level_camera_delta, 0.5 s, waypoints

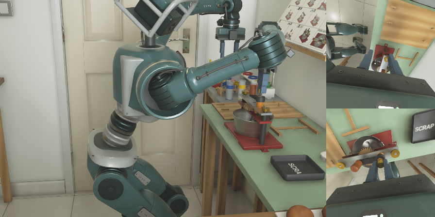R 361 371 1295, 0 100 1, 13 1 -99, 18. L 275 303 1529, 0 100 0, 99 0 14, 44. Base. Camera 579, 0 33 94, 100 -1 0

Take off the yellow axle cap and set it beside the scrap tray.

R497479457500500500482 L500500500 B500500500
